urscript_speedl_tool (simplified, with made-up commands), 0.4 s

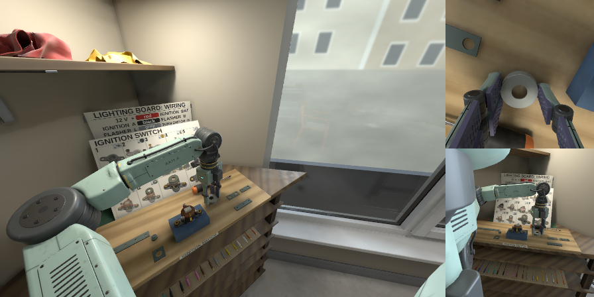R -46 440 432, 0 100 0, -57 0 -82, 41. Base. Camera 483, 0 47 88, 100 0 0

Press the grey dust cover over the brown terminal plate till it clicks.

speedl(in_tool([0.000, 0.000, -0.025, 0.00, 0.00, 0.00]), a=5)
rq_move(199)
set_base([0.000, 0.000, 0.000])
